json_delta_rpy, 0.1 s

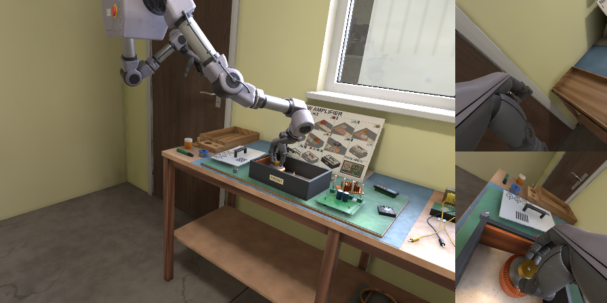R 461 -386 77, -1 0 -100, 13 99 0, 32, tips 14 23 124, 23 71 126, 5 70 125, -11 40 66, -27 38 60. L 440 320 353, 0 0 -100, -100 0 0, 96, tips 15 12 123, 26 -105 124, 5 -106 125, -16 -106 122, -40 -102 103. Base. Camera -432 -1283 536, 55 77 -32, 83 -56 7

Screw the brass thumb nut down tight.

{"right": {"position": {"x": 0.8, "y": -0.3, "z": 0.0}, "rotation": {"roll": 0.0, "pitch": -0.2, "yaw": -0.9}, "grip": 0.25, "thumb": {"thumb_x": 0.0, "thumb_y": 4.0, "thumb_z": 0.0}, "index": {"index_x": -1.0, "index_y": -3.0, "index_z": 0.0}, "middle": {"middle_x": 0.0, "middle_y": -3.0, "middle_z": 0.0}}}
